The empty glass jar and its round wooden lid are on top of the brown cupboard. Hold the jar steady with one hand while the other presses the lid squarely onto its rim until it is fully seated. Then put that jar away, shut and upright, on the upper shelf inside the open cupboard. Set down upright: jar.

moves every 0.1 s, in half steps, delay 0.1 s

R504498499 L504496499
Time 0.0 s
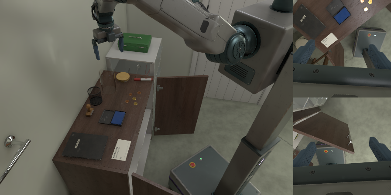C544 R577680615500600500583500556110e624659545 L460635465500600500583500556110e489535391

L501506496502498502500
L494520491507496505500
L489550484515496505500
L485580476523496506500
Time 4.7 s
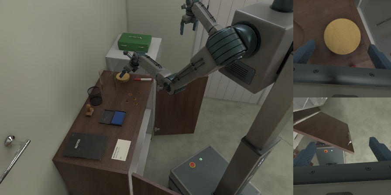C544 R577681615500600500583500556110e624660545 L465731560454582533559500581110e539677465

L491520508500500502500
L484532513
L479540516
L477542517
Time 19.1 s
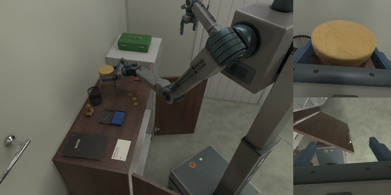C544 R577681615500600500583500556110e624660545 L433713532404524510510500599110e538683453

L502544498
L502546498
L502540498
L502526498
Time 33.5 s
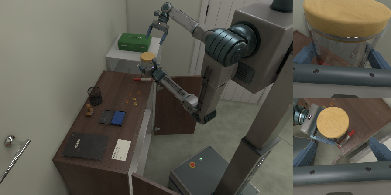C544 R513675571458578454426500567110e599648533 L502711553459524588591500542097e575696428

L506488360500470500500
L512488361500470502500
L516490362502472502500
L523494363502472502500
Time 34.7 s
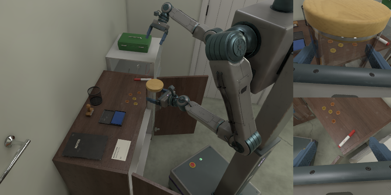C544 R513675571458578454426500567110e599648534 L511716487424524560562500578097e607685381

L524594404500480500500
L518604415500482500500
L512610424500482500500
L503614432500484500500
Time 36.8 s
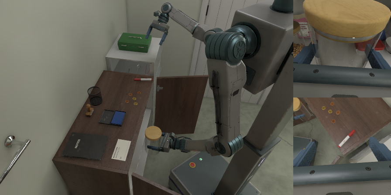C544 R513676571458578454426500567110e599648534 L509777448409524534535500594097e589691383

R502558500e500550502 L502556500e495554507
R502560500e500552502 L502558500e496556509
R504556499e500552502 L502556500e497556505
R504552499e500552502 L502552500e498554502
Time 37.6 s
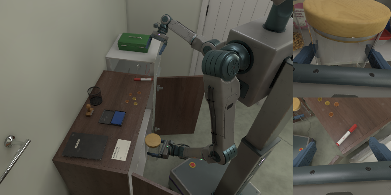C544 R513696571458578454426500567110e600665534 L509797448409524534535500594097e589709384

R502546500e498550502 L502546500e502552500
R502540500e498548502 L502540500e505550493
R504528497e498538502 L502526500e506540491
R504512497
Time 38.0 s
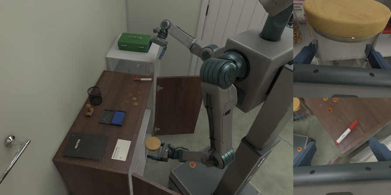C544 R513703571458578454426500567110e599674534 L509804448409524534535500594097e589718384

hold
hold
hold
hold
L488496502
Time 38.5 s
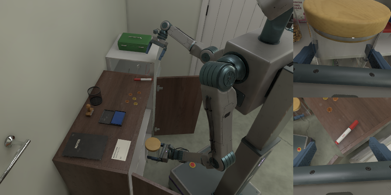C544 R513705571458578454426500567110e599677534 L509806448409524534535500594097e590721383

L471496508
L446498515
L427498520
L411498525
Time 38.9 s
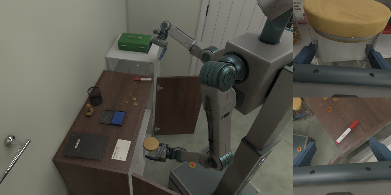C544 R513705571458578454426500567110e599677534 L505806449409524534535500594097e587721384

L405498526
L401498527
R504496499 L401498527
L401496527
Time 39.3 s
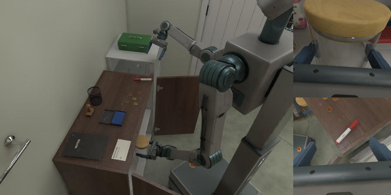C544 R513705571458578454426500567110e599677534 L489807453409524534535500594097e575724388

L404498529
L409500526
L417506524
L440514518
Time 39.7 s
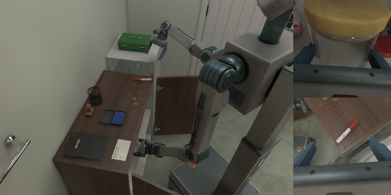C544 R513705571458578454426500567110e599677534 L472807458409524534535500594097e562725395

L463522511
L487524505
L496520501
L502512500
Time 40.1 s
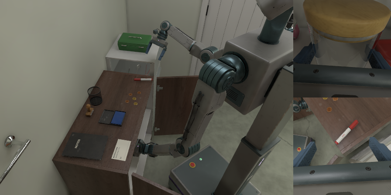C544 R513705571458578454426500567110e599677534 L463811460409524534535500594097e554725404

hold
hold
hold
hold
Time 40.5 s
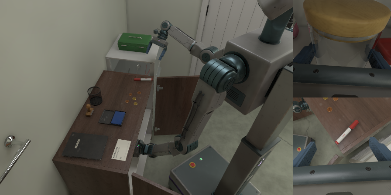C544 R513705571458578454426500567110e599677534 L463812460409524534535500594097e552725407

L504504497500498498513
hold
L504504497500500498500
hold
hold
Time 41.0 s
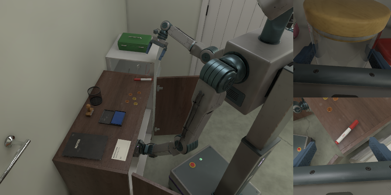C544 R513705571458578454426500567110e599677534 L463812460409523534535500594097e552725407

hold
L509494496
L525492491
L550490482
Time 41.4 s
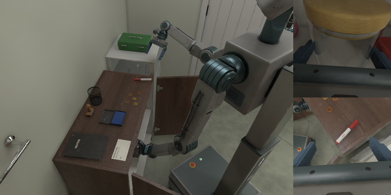C544 R513705571458578454426500567110e599677534 L463813460409524534535500594110e552725407

L578488473
L603486462
L618484457
L622482454
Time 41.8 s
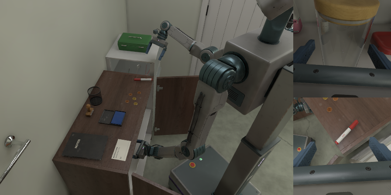C544 R513705571458578454426500567110e599677534 L474812456409525534535500594110e562726398

L620482457
L603484462
L580488470
L549490480
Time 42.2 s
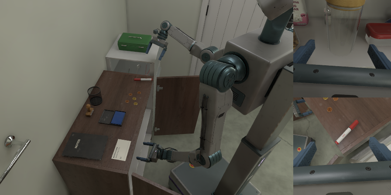C544 R513705571458578454426500567110e599677534 L494810449409525534535500594110e578724387

L527494491
hold
hold
hold
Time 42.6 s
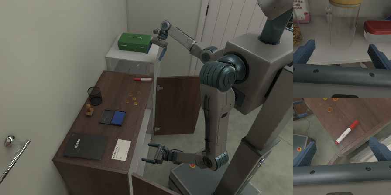C544 R513705571458578454426500567110e599677534 L500809446409524534535500594110e583722385

hold
hold
L500498500
hold
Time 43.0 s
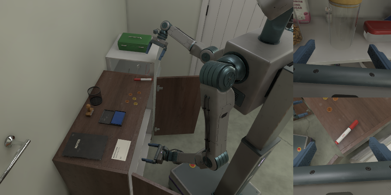C544 R513705571458578454426500567110e599677534 L501809446409524534535500594110e583722385

hold
hold
hold
hold
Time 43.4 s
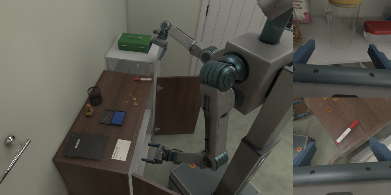C544 R513705571458578454426500567110e599677534 L500809447409524534535500594110e583722385

done
